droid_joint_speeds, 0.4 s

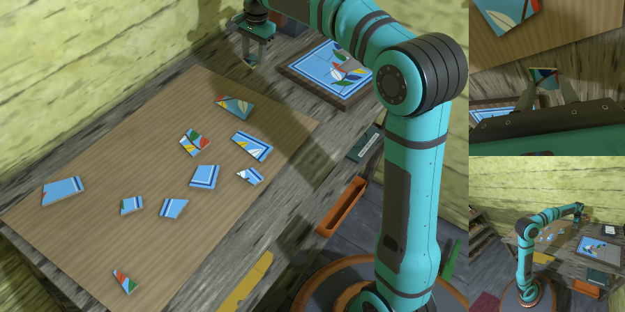R joints 17 14 90 1 76 67, 764 -210 88, 0 1 -100, 99 11 0, 45. Camera 51 563 856, 47 -46 -76, -70 -72 0

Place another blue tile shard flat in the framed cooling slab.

[0.34, -0.02, 0.03, 0.00, 0.00, 0.87, 0.63]
